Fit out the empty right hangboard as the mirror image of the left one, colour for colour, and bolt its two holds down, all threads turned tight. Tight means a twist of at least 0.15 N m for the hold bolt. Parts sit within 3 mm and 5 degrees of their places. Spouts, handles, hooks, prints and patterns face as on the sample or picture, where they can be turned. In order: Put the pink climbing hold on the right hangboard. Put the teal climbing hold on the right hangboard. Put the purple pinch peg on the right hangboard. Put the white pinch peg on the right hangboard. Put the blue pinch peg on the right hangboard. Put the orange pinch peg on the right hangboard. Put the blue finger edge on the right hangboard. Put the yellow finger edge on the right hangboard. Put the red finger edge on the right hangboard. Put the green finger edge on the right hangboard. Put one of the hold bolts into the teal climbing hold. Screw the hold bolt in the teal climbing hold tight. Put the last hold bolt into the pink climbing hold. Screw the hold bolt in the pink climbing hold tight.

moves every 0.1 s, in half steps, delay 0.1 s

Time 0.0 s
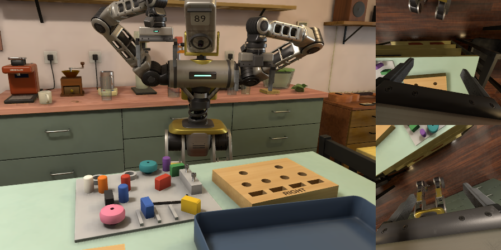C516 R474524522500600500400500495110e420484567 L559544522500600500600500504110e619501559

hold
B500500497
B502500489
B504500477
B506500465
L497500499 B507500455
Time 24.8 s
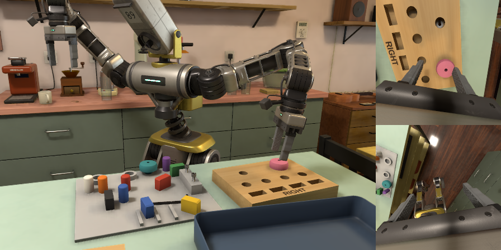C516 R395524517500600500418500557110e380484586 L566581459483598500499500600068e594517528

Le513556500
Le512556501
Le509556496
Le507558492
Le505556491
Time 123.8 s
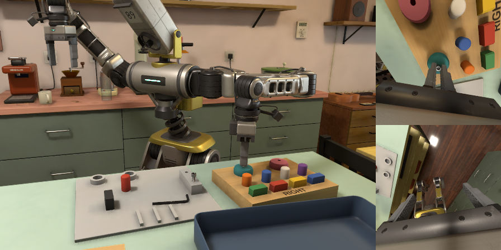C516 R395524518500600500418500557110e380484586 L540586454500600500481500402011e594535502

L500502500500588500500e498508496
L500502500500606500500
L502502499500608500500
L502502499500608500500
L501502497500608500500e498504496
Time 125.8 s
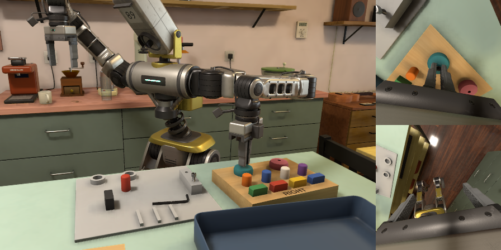C516 R395524518500600500418500557110e380485586 L540586454500600500570499572011e594537501

L498502501501608502500
L498502501501608502500
L498502501500608500500e501504497
L500502500500608500500
L500502500501600502500
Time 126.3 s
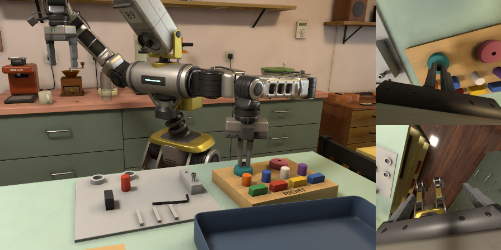C516 R395524517500600500418500557110e380484586 L540586454500600500598500480011e594538501

L500502500500562500500
L500502500500522500500
hold
hold
L500502500500500500510
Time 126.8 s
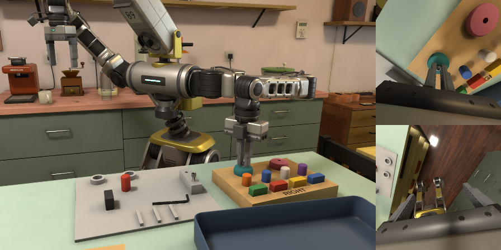C516 R395524518500600500418500557110e380484586 L540586454500600500577500437011e594538502

hold
hold
hold
L500500500500474500500
L500500500500432500500e502504499
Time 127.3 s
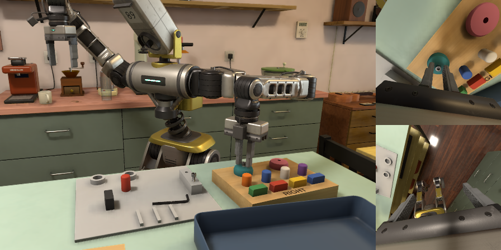C516 R395524517500600500418500557110e380485586 L540586454500600500579500438021e594538502

L500500500500404500500
L500500500500394500500
L500500500501392502500e500500500
L500500500500392500500
L500500500500392500500
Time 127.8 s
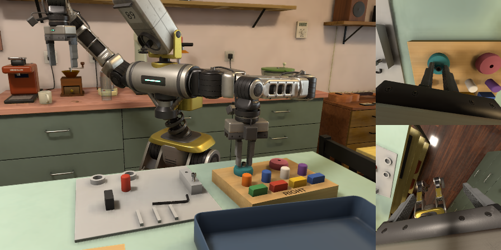C516 R395524517500600500418500557110e380485586 L540586454500600500597500524021e594538502

L500498500500392500500e499500498
L500498500500392500500
L500500500500394500500
L500500500500394500500e500498500
L500500500500392500500
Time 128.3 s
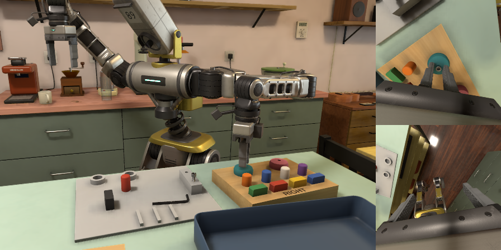C516 R395524517500600500418500557110e380485586 L540586454500600500532500595021e594537502

L500500500500392500500
L500500500500392500500e499502498
L500500500500392500500
L500500500500392500500
L500498500500394500500e500500500
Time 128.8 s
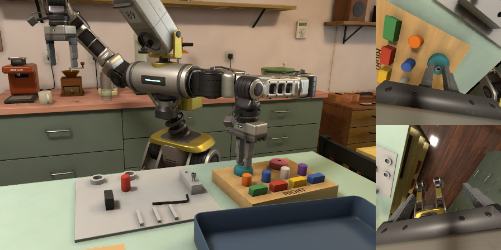C516 R395524517500600500418500557110e380484586 L540586454500600500436500577021e594537502

L500498500500394500500
L500500500500392500500
L500500500500392500500e500498500
L500500500502392499500
L500500500502392499500
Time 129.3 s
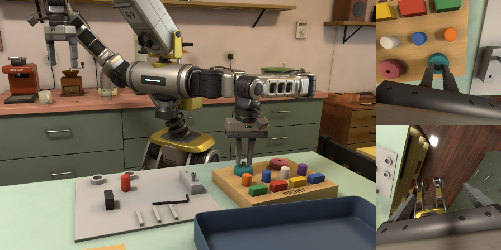C516 R395524517500600500418500557110e380484586 L540586454500600500401500488021e594536502

L500500500500392500500e500500500
L500498500500392500500
L500500500500394500500
L500500500500394500500e501500502
L500500500500416500500
